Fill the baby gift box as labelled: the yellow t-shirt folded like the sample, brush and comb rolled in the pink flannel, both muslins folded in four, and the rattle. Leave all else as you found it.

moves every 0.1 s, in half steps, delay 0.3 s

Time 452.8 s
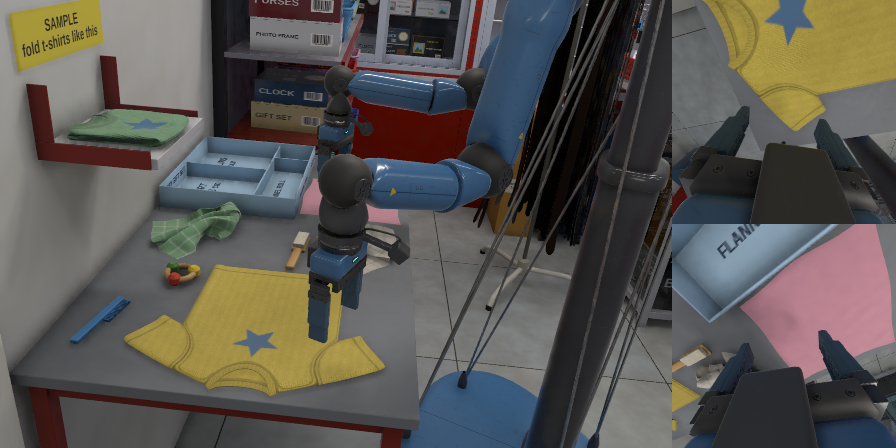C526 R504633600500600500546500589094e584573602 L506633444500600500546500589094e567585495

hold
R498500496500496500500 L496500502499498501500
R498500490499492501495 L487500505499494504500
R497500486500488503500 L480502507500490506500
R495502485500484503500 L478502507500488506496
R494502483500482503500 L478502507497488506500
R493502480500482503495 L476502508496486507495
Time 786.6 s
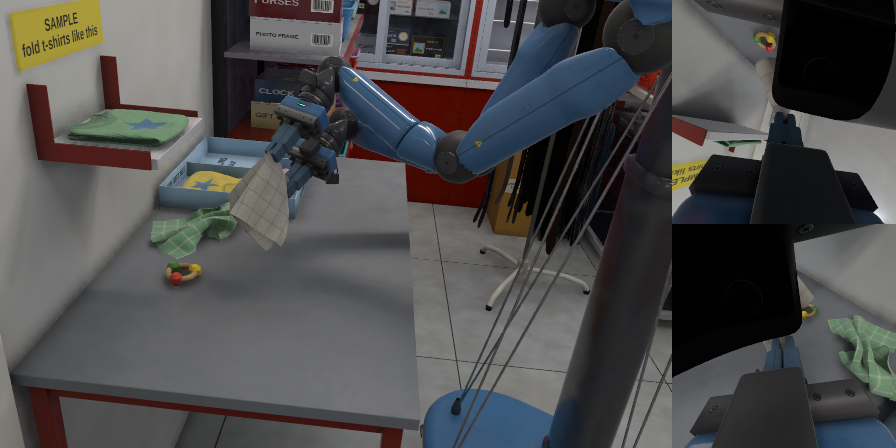C526 R477619535448543426416492554006e586607582 L472596524451556433584508446004e561587516

R479488470479500508500 L493482502481500509500
R480490474479502508500 L493484502482500508500
R485492478483502506500 L494486500485500505500
R489494485489500503500 L497488500489500503500
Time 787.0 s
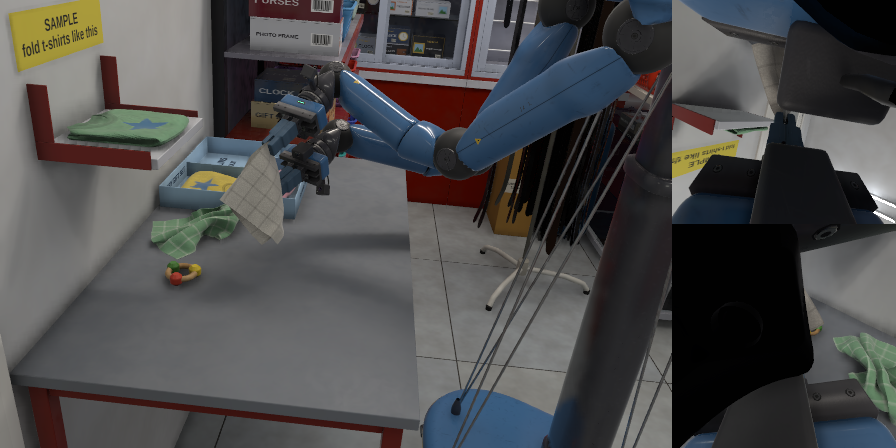C526 R472616528446528421417495555006e584606581 L471592524448543426583505444004e561586518

R494494492493500502500
L500498500
hold
hold
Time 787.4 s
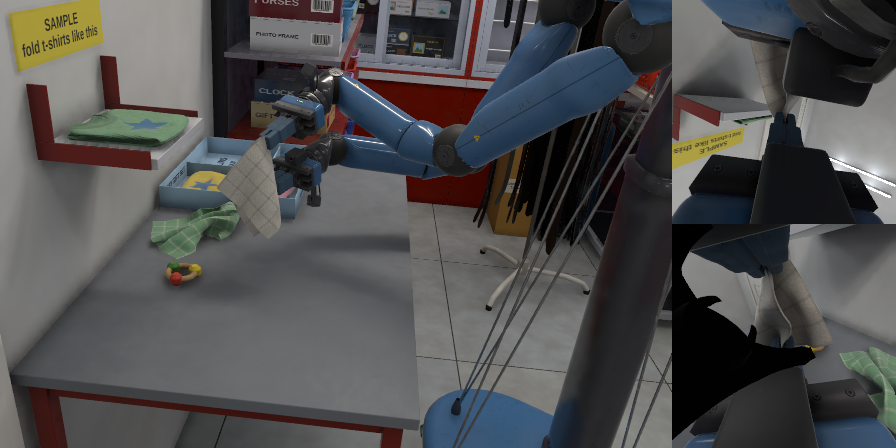C526 R469615524444515418417499556006e581605580 L469589525446532422583503444004e561585520

hold
hold
hold
hold
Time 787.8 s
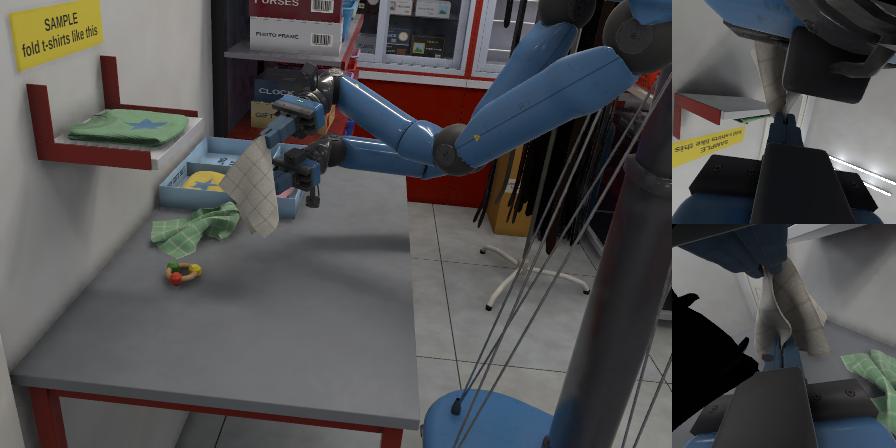C526 R468614523444514418417499556006e581605580 L469588525446531422583502444004e561584520

hold
hold
hold
hold
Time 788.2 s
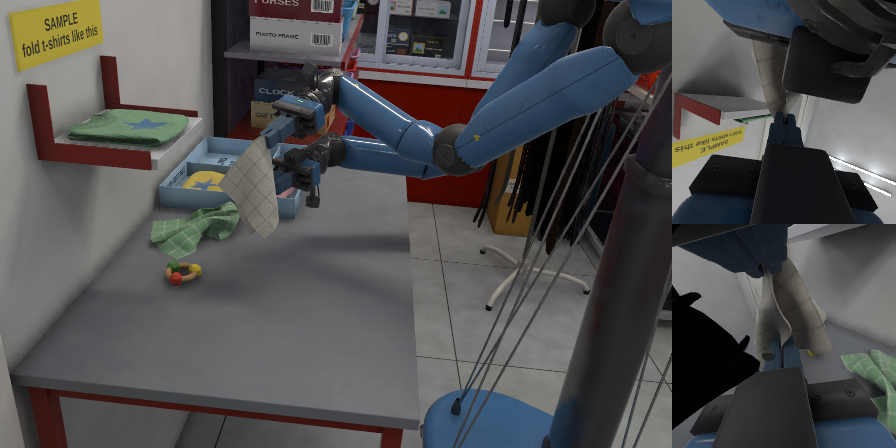C526 R468614523444514418417499556006e581605580 L469589525446531422583502444004e561585520

hold
hold
hold
hold
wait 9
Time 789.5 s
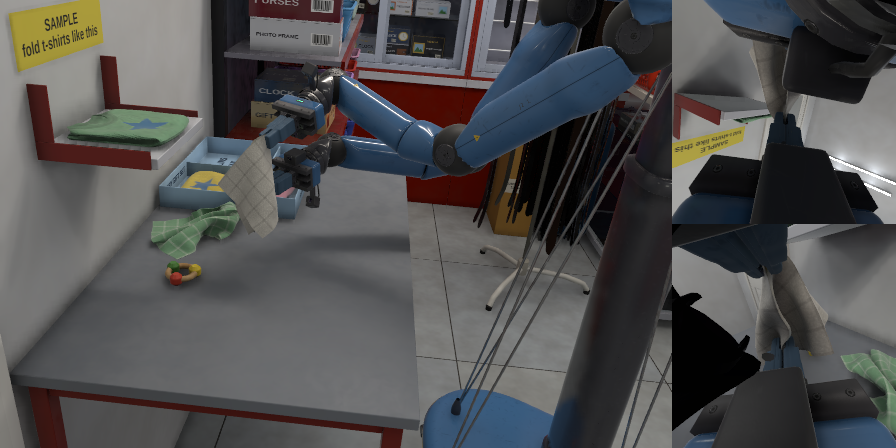C526 R468614523444514418417499556006e581605580 L469589525446531422583502444004e561585520

hold
hold
hold
hold
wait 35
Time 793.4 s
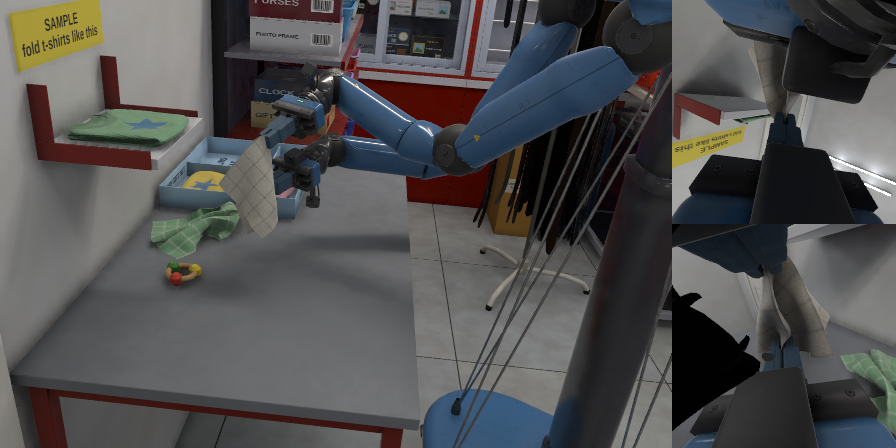C526 R468614523444514418417499556006e581605580 L469589525446531422583502444004e561585520

hold
hold
hold
hold
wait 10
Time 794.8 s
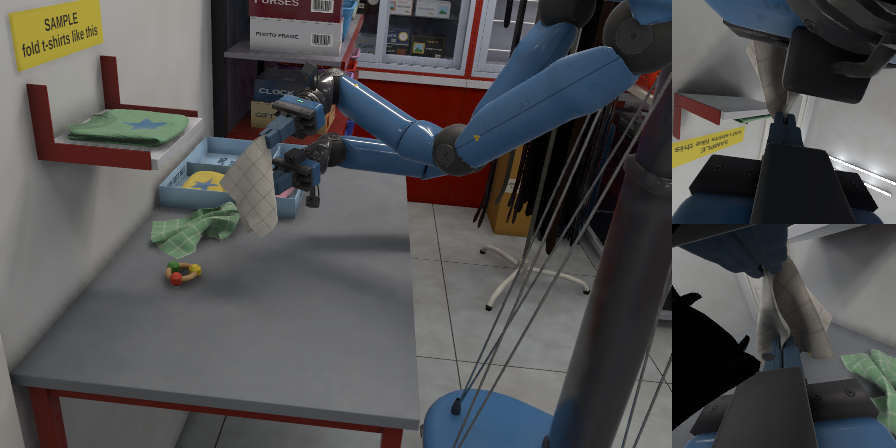C526 R468614523444514418417499556006e581605580 L469589525446531422583502444004e561585520

hold
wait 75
R500496500 L500496500
R500484500e500486500 L500484500e500486500
R501468499e500468500 L500466500e500468500
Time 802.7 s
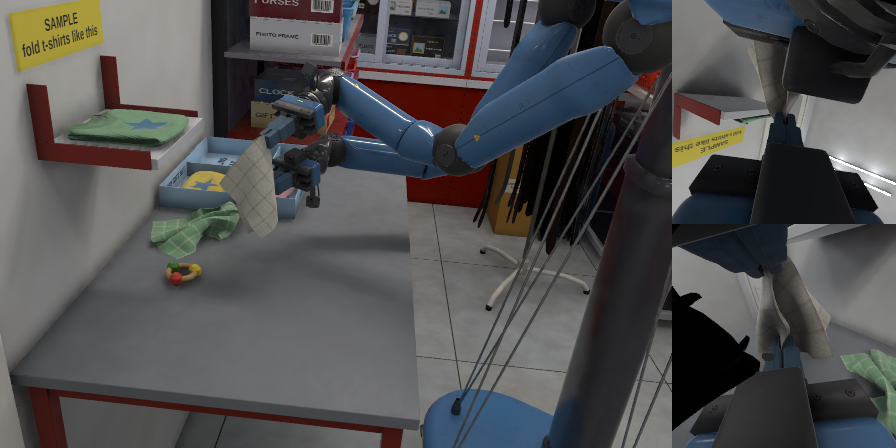C526 R468614523444514418417499556006e581605580 L469589525446531422583502444004e561585520

R503454500e500458500 L503454500e500458500
R503448500e500458500 L503448500e500458500
R500454500e500460500 L503454500e500460500
R500460500e500460500 L500458500e500460500
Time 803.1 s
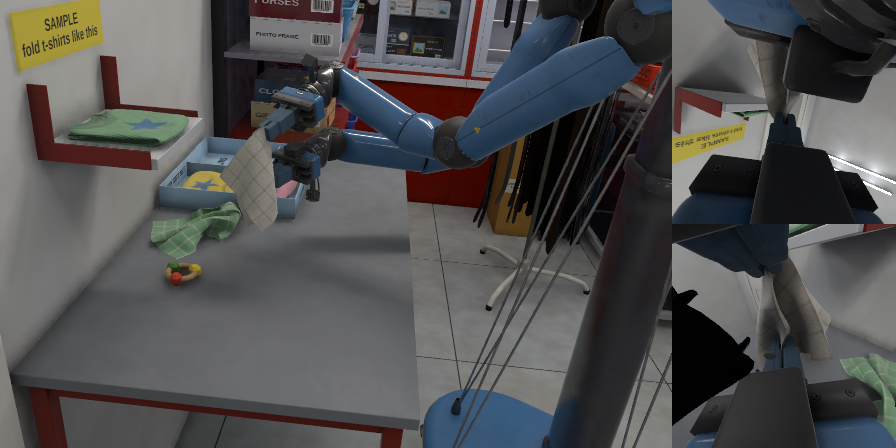C526 R468609523444514418417499556006e581601580 L469583525446531422583502444004e561581520

R500464500e500460500 L500464500e500460500
R500474500e500460500 L500474500e501464499
hold
hold
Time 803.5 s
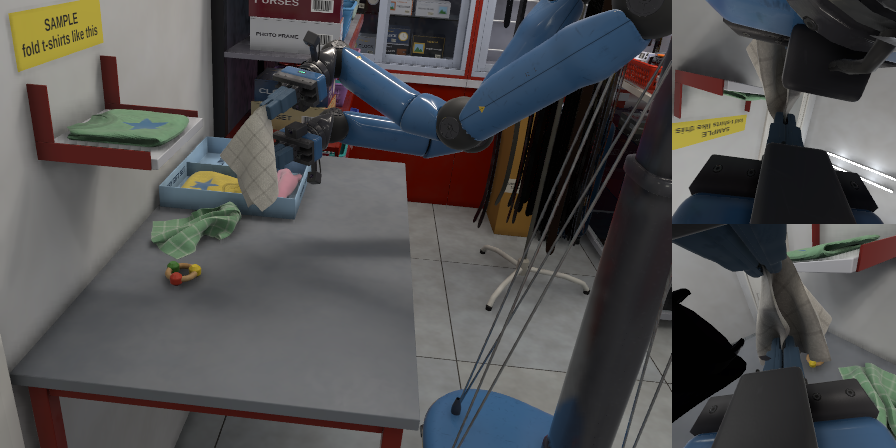C526 R468599523444514418417499556006e581592580 L469573525446531422583502444004e561572520

hold
hold
hold
hold
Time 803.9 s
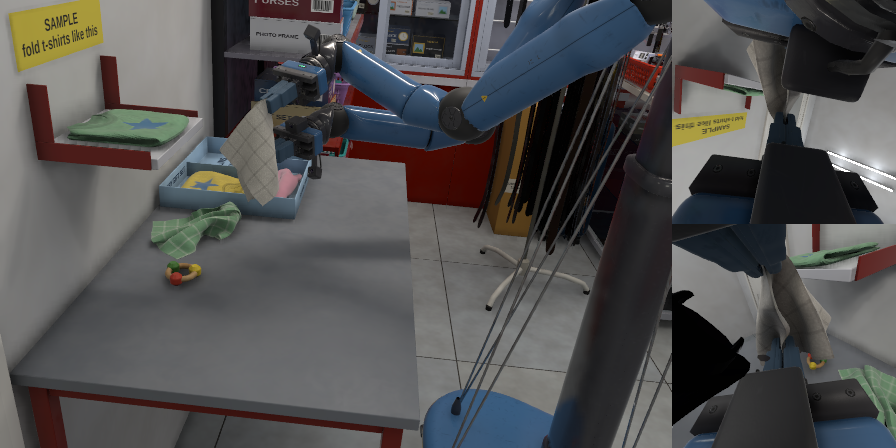C526 R468597523444514418417499556006e581587580 L469571525446531422583502444004e561567520

hold
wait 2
R506500503504500498500 L500502497503500500500
R510502507508500497500 L503506494507500498500
R513504509511500497500 L505508491510500495500
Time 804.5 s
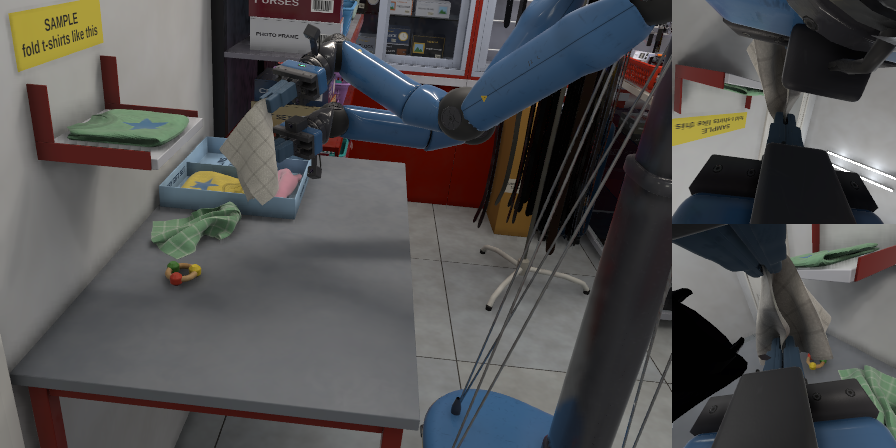C526 R468597523444514418417499556006e581587580 L469571525446531422583502444004e561567520

R513502509513500495500 L505508491511500494500
R516504509514500494500 L507510490511500494500
R519506512514500494500 L507512490514500494500
R518506513514498494500 L506512487514500494500
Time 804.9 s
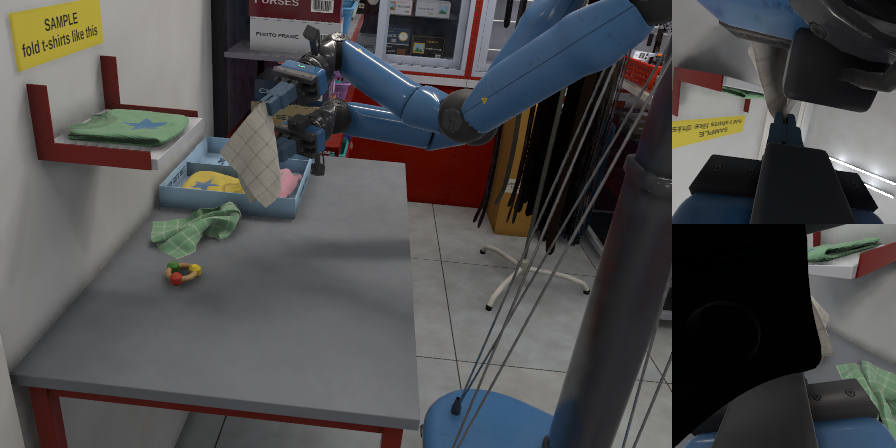C526 R470598525444520419417498556006e582588580 L470572524447536423583504444004e561568519

R516504512517498494500 L506510487514500494500
R516506512518500495500 L506510487515500495500
R517506510518500495500 L508510485515500495500
R517504505518500495500 L509508484515498495500
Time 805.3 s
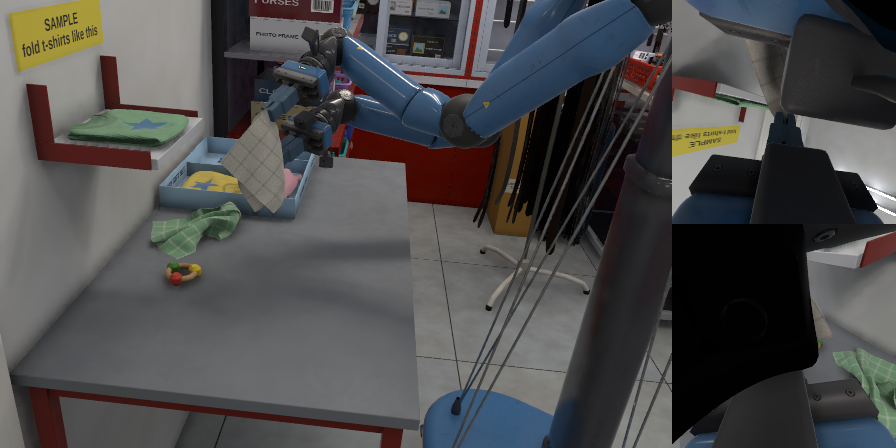C526 R474599527446531422417496556006e585589581 L471575521449546427583505444004e561570516

R514502502517498496500 L506504484517498496500
R513502501517498496500 L506502481517500496500
R511498497518500498500 L508502480518500498500
R510494492520500499500 L507502477520500499500
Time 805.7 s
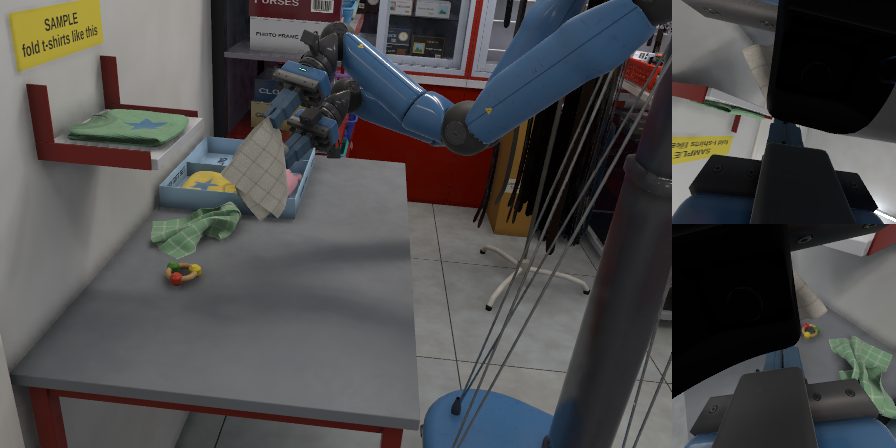C526 R478600529448545427417491554006e587590580 L473577518451557434584509446004e562572512

R508490488521500500500 L509500473521500500500
R508486483524500500500 L510500468523500502500
R509484481524500500500 L508500467524500500500
R508484480526502502500 L508500464524500500500
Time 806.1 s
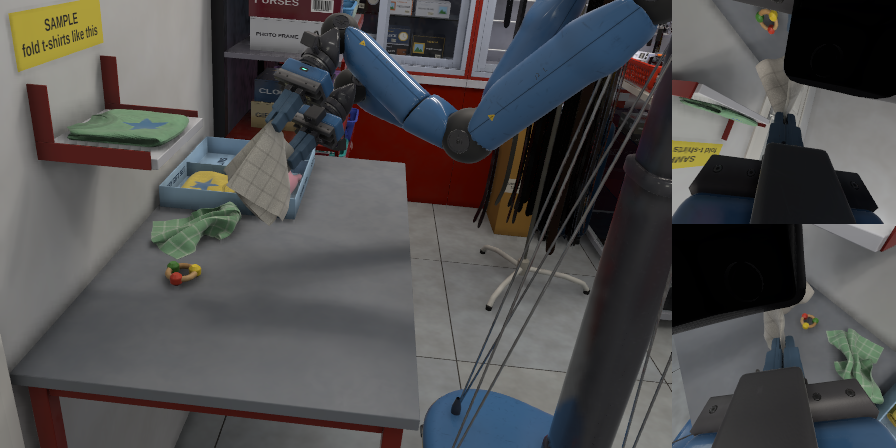C526 R480600529449554433416486553006e586590579 L474578514452566442584515447004e562575509

R506482476526502502500 L507500463526500502500
R506480473524500503500 L507502460526500502500
R507480471524500503500 L509500457524500503500
R508482470524500500500 L512500457523500502500
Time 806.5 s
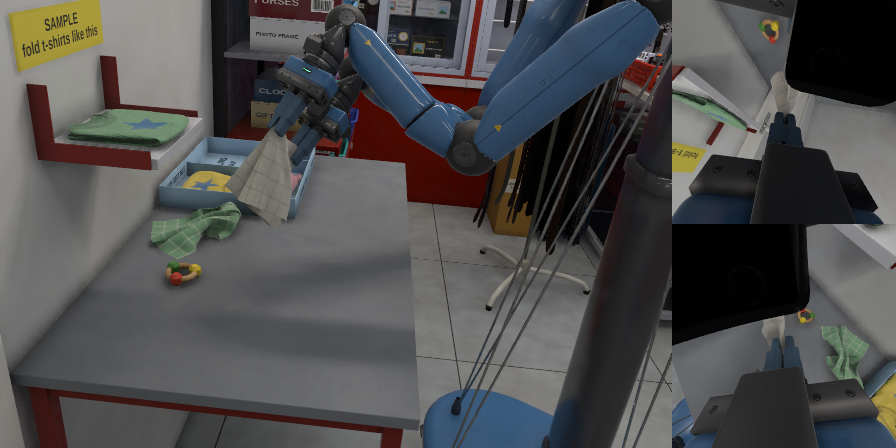C526 R482597525448566445417475550006e584588575 L476578506451575455583525451004e563578502

R510482468524500500500 L511500456524500500500
R510482463526498502500 L510500447526498502500
R509482454527496503500 L511500440526498502500
R510482444527496503500 L514502434526496502500
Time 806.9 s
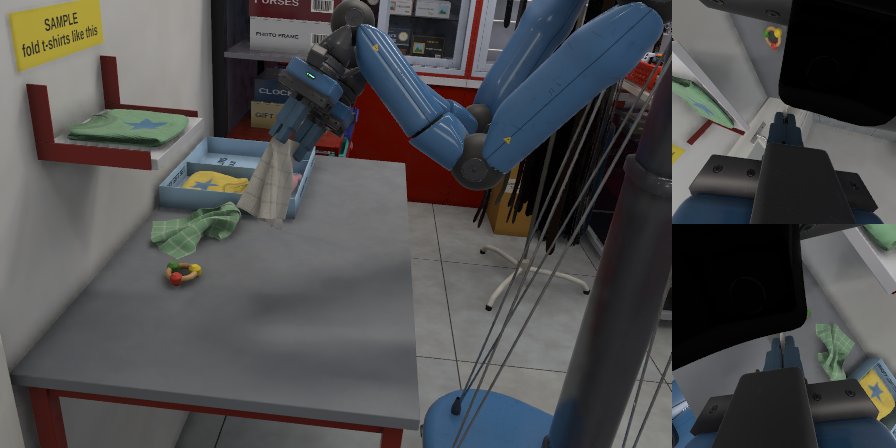C526 R483593519447574458417465544006e581586569 L478578497450581470583535456004e565581494

R511482440526496502500 L517504431524496503500
R510484444520496502500 L514502437521496503500
R508488453514498502500 L510500450514498502516
R504492469 L506498467507498501500
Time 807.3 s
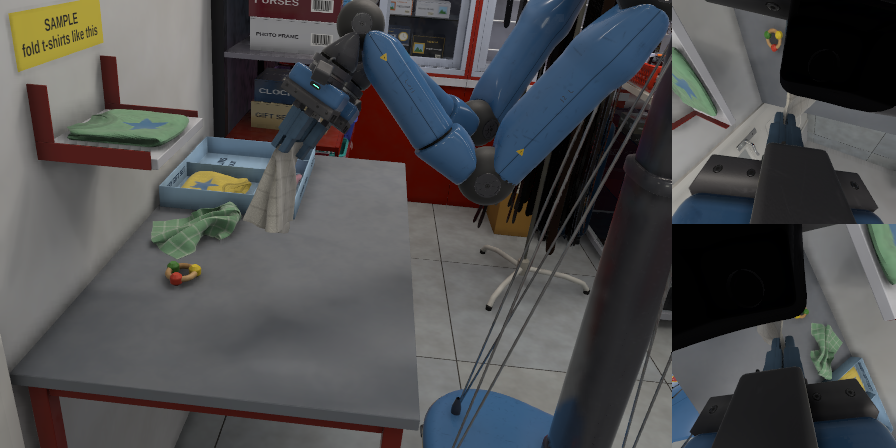C526 R485589509446580473417456534006e577581559 L480579484449585486583544466004e567584483

R503494481 L502498480501498501536
R502496486 L502498486500500500500
R502498486500498500500 L503498484499500499518
R502496483 L507500474501500499500
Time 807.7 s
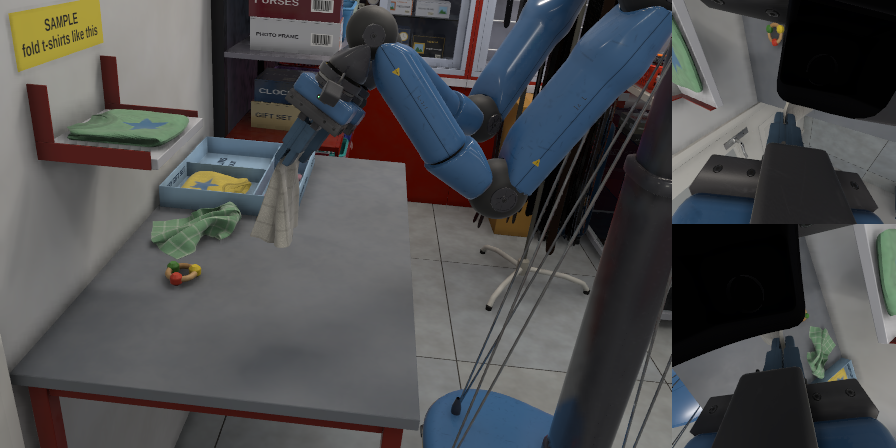C526 R487586498446582482417452528006e575577551 L482579473448585495583549473009e569586476

R503492481500496500500 L512502463506500500500
R503490479499494501500 L519506450509502502500
R503488479499494501500 L523510439511502502500
R503486479499492499500 L528512431516500501500
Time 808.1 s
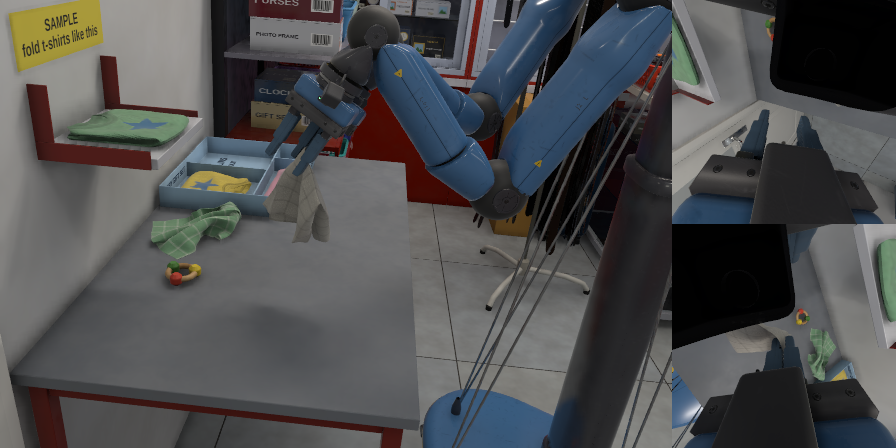C526 R487586495446582481417452527006e574576549 L483579469448586496583549473042e569586474

R503484479499490499500 L532514426517502502503
R503484479499490499500 L532516426517502502500
R503484479499490499500 L533514428518502501500
R502486480499490499500 L532514432518502501500
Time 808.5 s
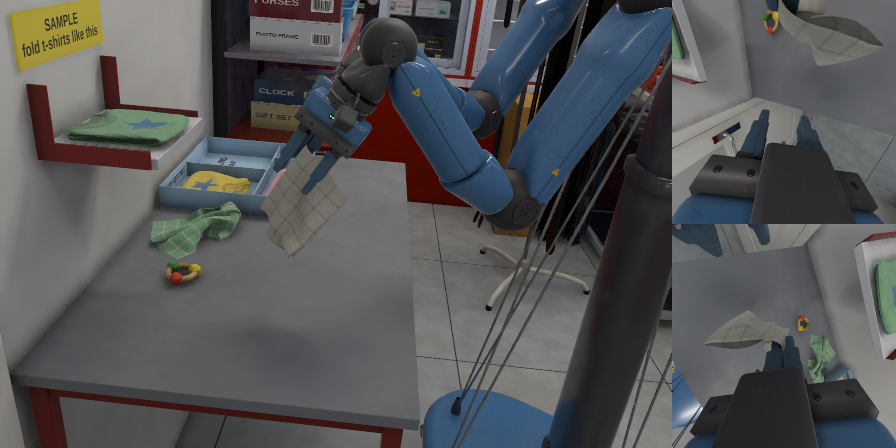C526 R488583490447582478416452523006e573574547 L488581455447585504582552477042e574587467

R502488483497492500500 L527512438517502502500
R501490487497494500500 L520510451511500502500
R500492492500494500500 L517506464507500501500
R500494497 L510502483
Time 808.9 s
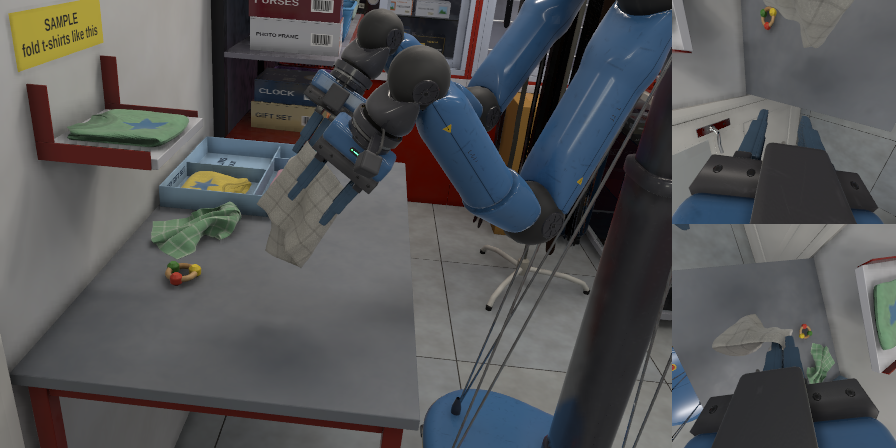C526 R488580485450582472413453517006e571571545 L496585438446582518581556484045e580588457

hold
L499500501500500500500
hold
hold
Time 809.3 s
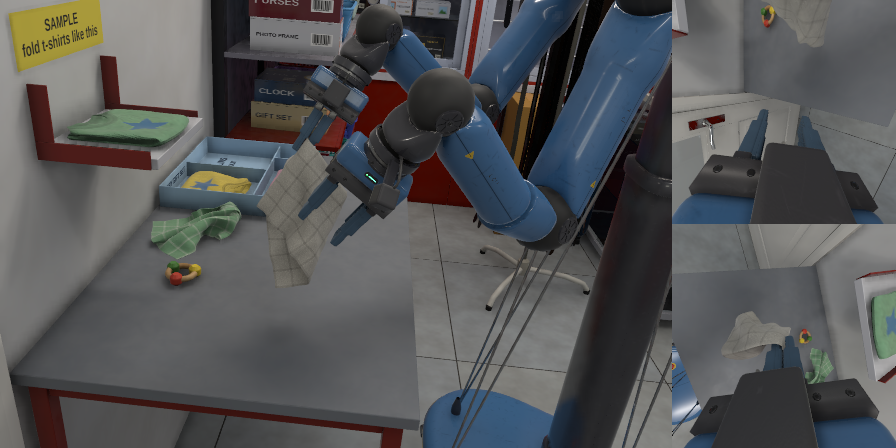C526 R488578483451582471413453514006e570570544 L499586431446581523580558486045e581588454

hold
hold
hold
hold
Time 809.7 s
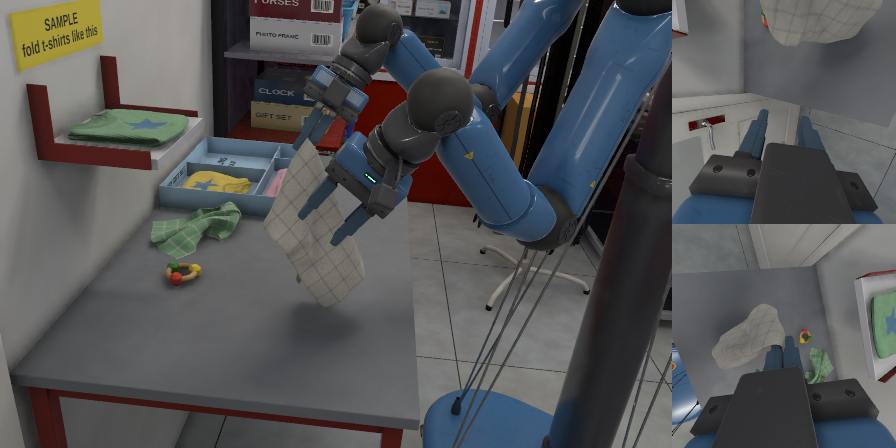C526 R488578483451582471413453514006e571570544 L498586431446581523580558486045e581588454

hold
hold
hold
hold
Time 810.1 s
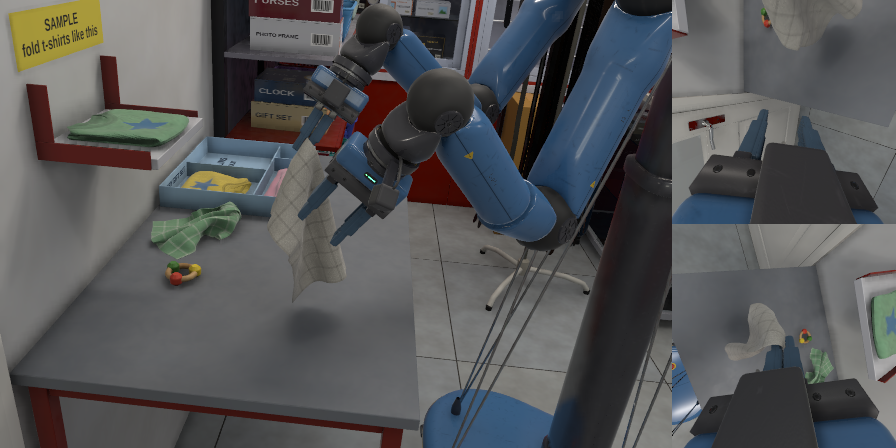C526 R488578483451582471413453514006e571570544 L498586431446581523580558486045e581588454

hold
hold
hold
hold
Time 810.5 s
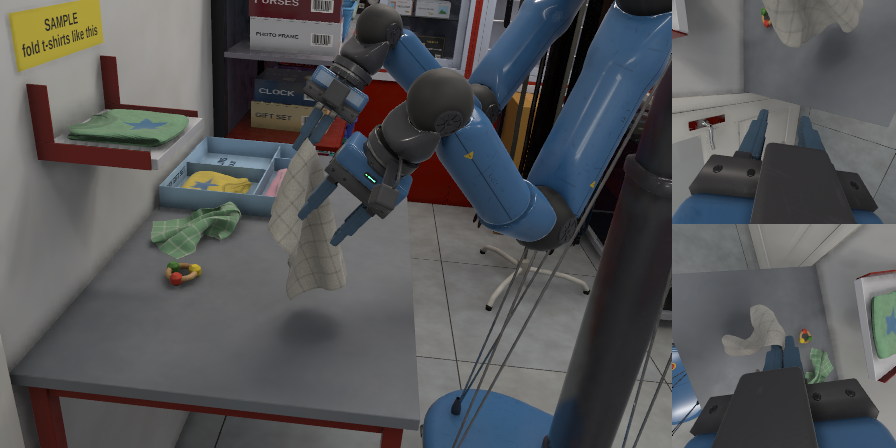C526 R488578483451582471413453514006e571571544 L498586431446581523580558486045e581588454

hold
hold
hold
hold
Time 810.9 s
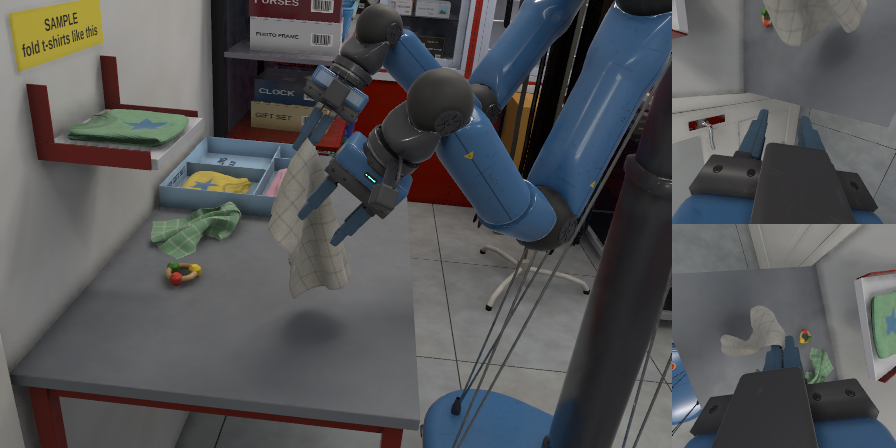C526 R488578483451582471413453514006e571571544 L498586431446581523580558486045e581588454

hold
hold
hold
hold
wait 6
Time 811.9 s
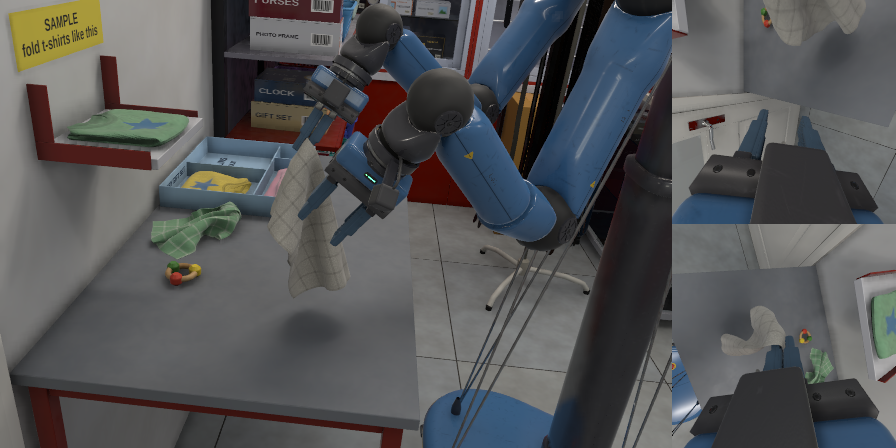C526 R488578483451582471413453514006e571571544 L498586431446581523580558486045e581588454

hold
hold
hold
hold
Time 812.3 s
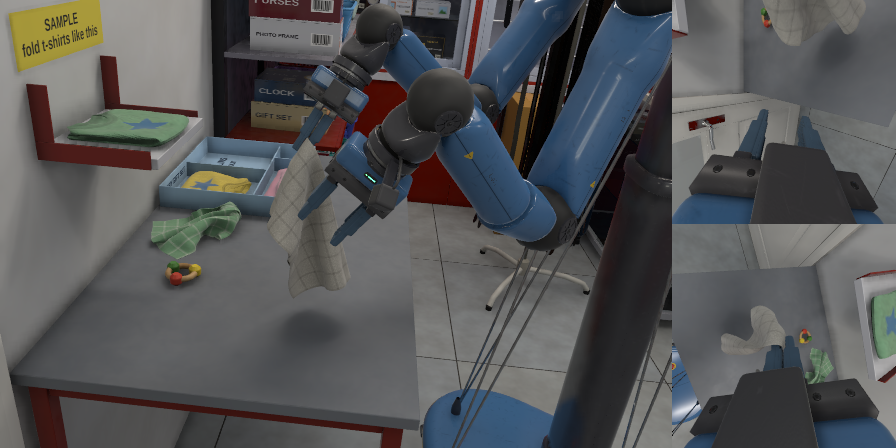C526 R488578483451582471413453514006e571571544 L498586431446581523580558486045e581588454

hold
hold
hold
hold
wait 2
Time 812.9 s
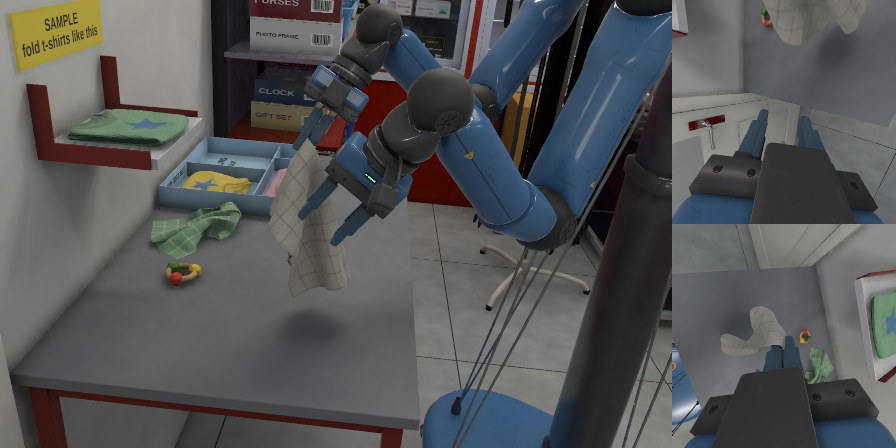C526 R488578483451582471413453514006e571571544 L498586431446581523580558486045e581588454

hold
hold
hold
hold
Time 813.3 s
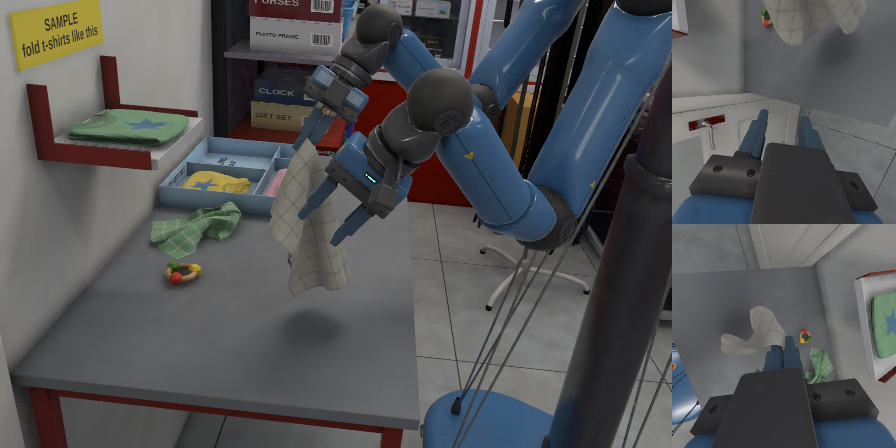C526 R488578483451582471413453514006e571571544 L498586431446581523580558486045e581588454

hold
hold
hold
hold
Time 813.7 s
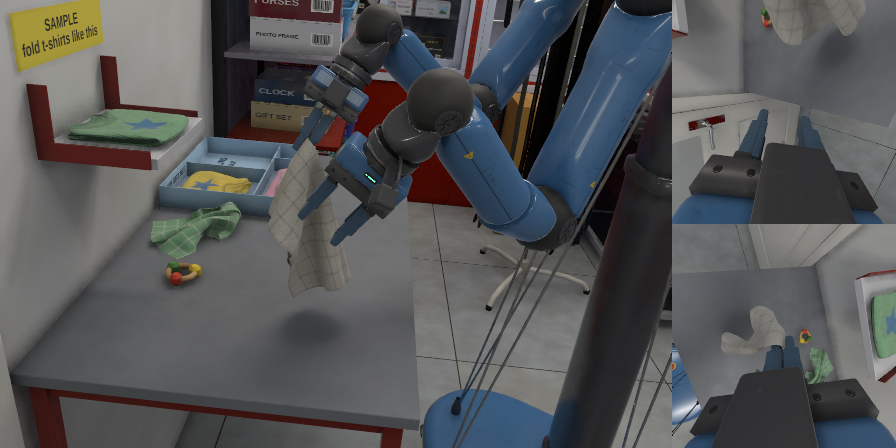C526 R488578483451582471413453514006e571571544 L498586431446581523580558486045e581588454

hold
hold
hold
hold
hold
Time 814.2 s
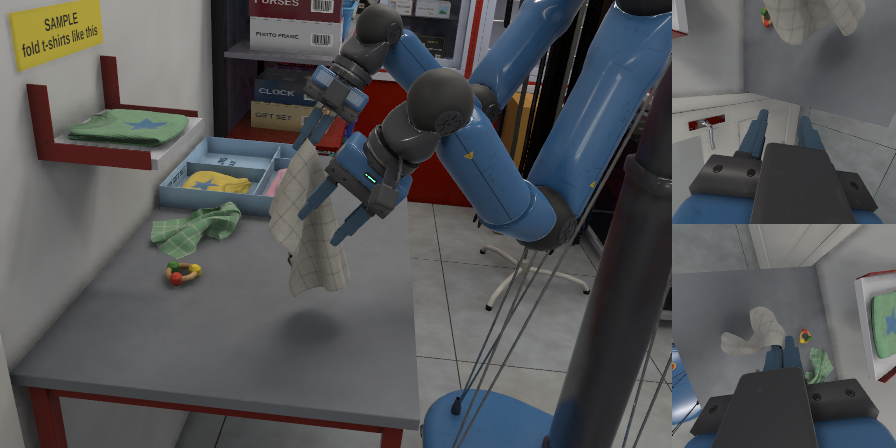C526 R488578483451582471413453514006e571571544 L498586431446581523580558486045e581588454

hold
hold
hold
hold
hold
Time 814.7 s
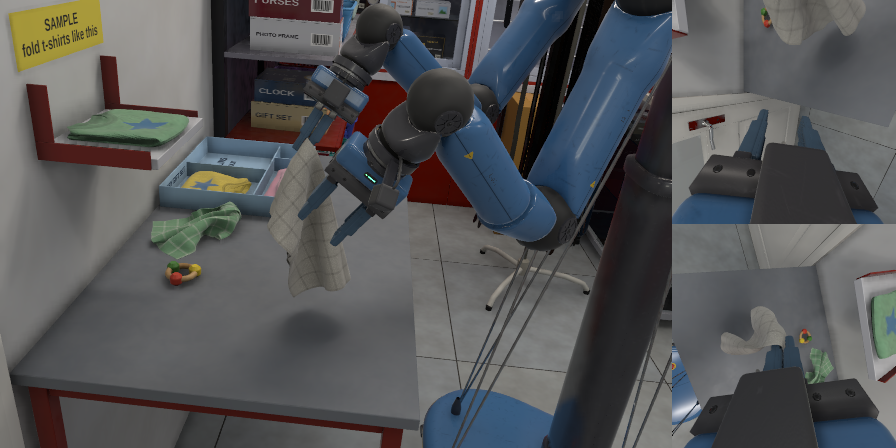C526 R488578483451582471413453514006e571571544 L498586431446581523580558486045e581588454

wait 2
R502506507501500499500
R502514515501502496500
R502520521501502496500
R503524524503502497500
R501526525504502496500
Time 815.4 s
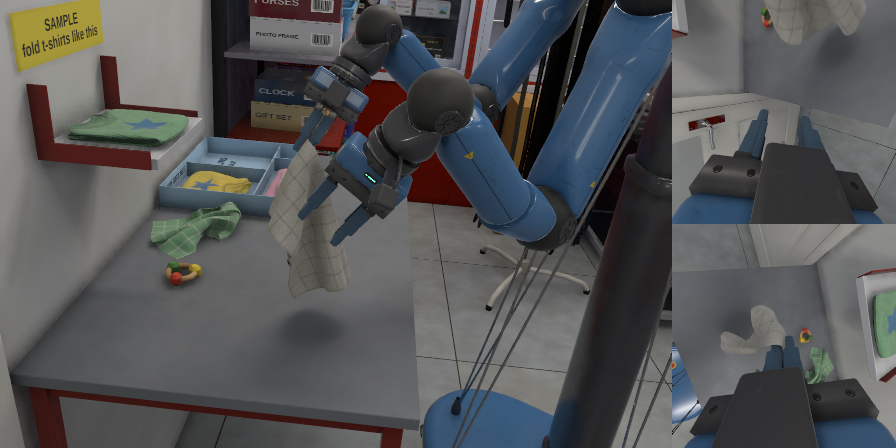C526 R488580485452583471412454514006e571571545 L498586431446581523580558486045e581588454

R501526528504502493500
R503530530504502493500
R504530531504502493500
R504532534504502493500
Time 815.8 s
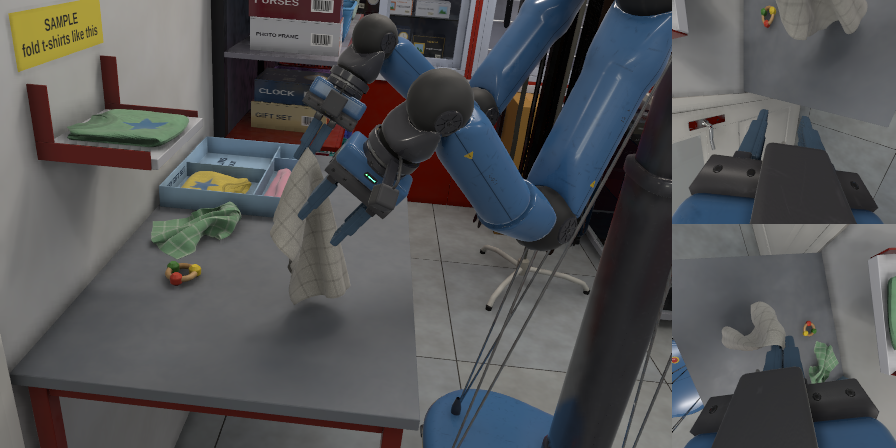C526 R489586490455585474411457515006e571573548 L498586431446581523580558486045e581588454

R505538537505502494500
R506542541507502493500
R506544544505504491500
R506548546505504488500
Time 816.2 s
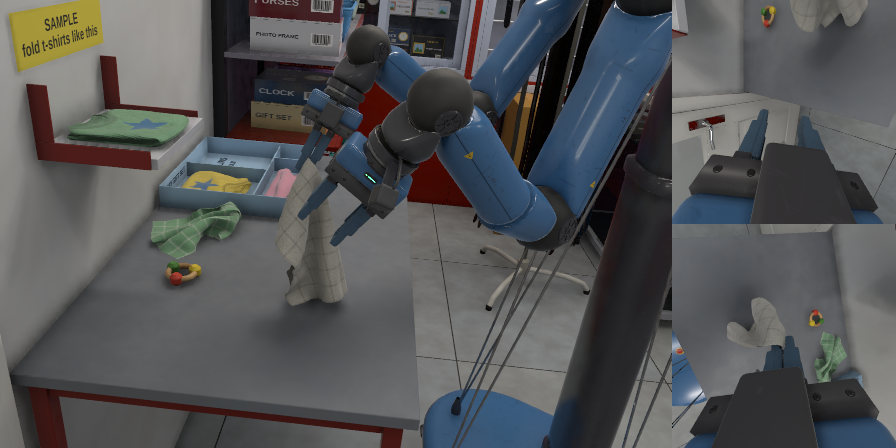C526 R489592497458588477409461515006e572575551 L498586431446581523580558486045e581588454

R505552548505502488500
R505552548507502490500
R508552548507502490500
R508550548505502488500
